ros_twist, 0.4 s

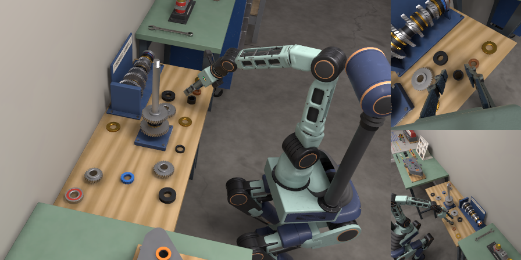R 388 -360 75, 37 -45 -81, -77 -64 0, 53. Base. Camera 639 1014 1136, -15 -72 -68, -99 12 9

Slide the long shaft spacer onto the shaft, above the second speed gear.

twist: {linear: {x: -0.002, y: -0.006, z: -0.012}, angular: {x: 0.00, y: 0.00, z: 0.00}}
gripper: {position: 0.053}
cmd_vel: {linear: {x: 0.000, y: 0.000}, angular: {z: 0.000}}
